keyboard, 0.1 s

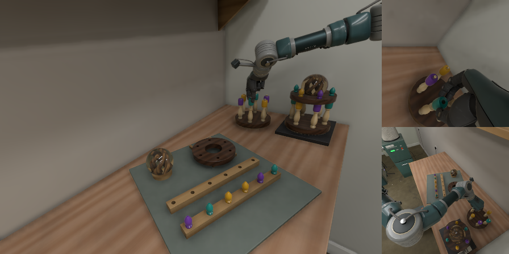R 248 274 796, 0 100 2, 8 -2 100, 19, tips 15 29 124, 24 63 125, 7 62 125, -10 43 56, -22 41 51. Base. Camera 421, -4 44 90, 100 9 0

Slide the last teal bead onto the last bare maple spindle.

> f4 x15
